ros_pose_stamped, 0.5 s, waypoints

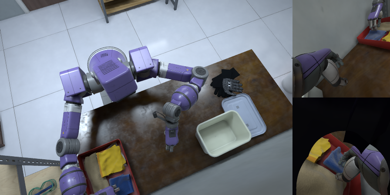R 651 -192 57, 5 4 -100, -5 100 4, 30, tips 15 24 125, 23 69 126, 6 69 125, -10 40 66. L 518 185 143, 10 -3 -99, -96 25 -11, 44, tips 15 -17 124, 24 -76 125, 7 -76 125, -10 -40 66. Base. Camera 611 31 1200, -33 11 -94, 33 94 0
right_pose: {position: {x: 0.6506, y: -0.1920, z: 0.0572}, orientation: {x: -0.023, y: 0.999, z: 0.019, w: 0.026}}
right_gripper: {position: 0.0300}
right_thumb: {thumb_x: 0.0147, thumb_y: 0.0241, thumb_z: 0.1247}
right_index: {index_x: 0.0234, index_y: 0.0690, index_z: 0.1256}
right_middle: {middle_x: 0.0064, middle_y: 0.0692, middle_z: 0.1255}
right_ring: {ring_x: -0.0098, ring_y: 0.0400, ring_z: 0.0658}
left_pose: {position: {x: 0.5185, y: 0.1853, z: 0.1431}, orientation: {x: -0.610, y: 0.791, z: -0.042, w: 0.032}}
left_gripper: {position: 0.0438}
left_thumb: {thumb_x: 0.0148, thumb_y: -0.0174, thumb_z: 0.1240}
left_index: {index_x: 0.0235, index_y: -0.0760, index_z: 0.1250}
left_middle: {middle_x: 0.0066, middle_y: -0.0763, middle_z: 0.1253}
left_ring: {ring_x: -0.0099, ring_y: -0.0401, ring_z: 0.0661}
base: {forward: 0.0000, left: 0.0000, turn_left: 0.000}

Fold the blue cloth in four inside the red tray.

right_pose: {position: {x: 0.6513, y: -0.1902, z: 0.0871}, orientation: {x: -0.023, y: 0.999, z: 0.016, w: 0.026}}
right_gripper: {position: 0.0303}
right_thumb: {thumb_x: 0.0148, thumb_y: 0.0238, thumb_z: 0.1248}
right_index: {index_x: 0.0234, index_y: 0.0691, index_z: 0.1256}
right_middle: {middle_x: 0.0064, middle_y: 0.0693, middle_z: 0.1254}
right_ring: {ring_x: -0.0098, ring_y: 0.0399, ring_z: 0.0659}
left_pose: {position: {x: 0.5185, y: 0.1854, z: 0.1431}, orientation: {x: -0.610, y: 0.790, z: -0.042, w: 0.032}}
left_gripper: {position: 0.0441}
left_thumb: {thumb_x: 0.0148, thumb_y: -0.0175, thumb_z: 0.1240}
left_index: {index_x: 0.0235, index_y: -0.0762, index_z: 0.1250}
left_middle: {middle_x: 0.0066, middle_y: -0.0764, middle_z: 0.1252}
left_ring: {ring_x: -0.0099, ring_y: -0.0401, ring_z: 0.0662}
base: {forward: -0.0002, left: -0.0001, turn_left: 0.000}
